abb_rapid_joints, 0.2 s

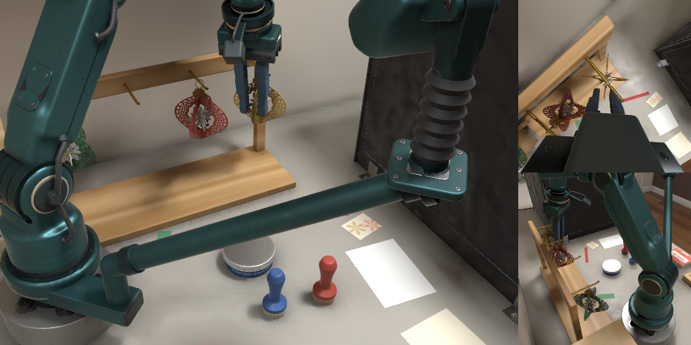R joints 20 27 74 4 69 -22, 326 -149 151, 18 0 -98, 1 -100 0, 18. Camera -378 -377 578, 76 24 -60, 31 -95 2
MoveAbsJ [20.3,27.2,73.8,3.7,69.4,-21.7], vmax, fine, tool0;
g_MoveTo 17.9;

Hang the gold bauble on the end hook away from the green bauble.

MoveAbsJ [20.3,27.0,73.8,3.7,69.6,-21.6], vmax, fine, tool0;
g_MoveTo 23.6;
